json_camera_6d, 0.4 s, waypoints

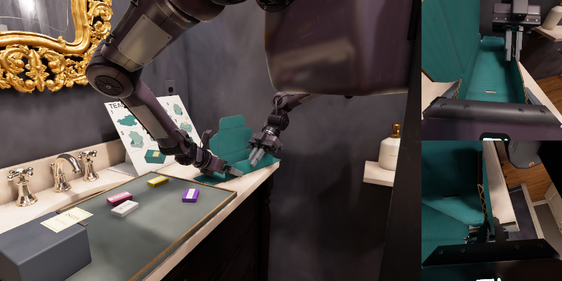R 151 82 924, -56 76 -33, 63 14 -77, 11. L 65 107 922, 69 34 64, 63 18 -76, 105. Base. Camera 344, -3 -97 -24
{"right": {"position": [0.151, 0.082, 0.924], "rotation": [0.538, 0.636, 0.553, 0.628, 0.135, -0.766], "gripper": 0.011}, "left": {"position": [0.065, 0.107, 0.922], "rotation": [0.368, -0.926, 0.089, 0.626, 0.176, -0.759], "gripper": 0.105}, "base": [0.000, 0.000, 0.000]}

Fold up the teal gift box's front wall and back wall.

{"right": {"position": [0.169, 0.058, 0.933], "rotation": [0.536, 0.639, 0.551, 0.624, 0.140, -0.769], "gripper": 0.080}, "left": {"position": [0.065, 0.105, 0.922], "rotation": [0.366, -0.926, 0.092, 0.628, 0.173, -0.759], "gripper": 0.100}, "base": [0.000, 0.000, 0.000]}
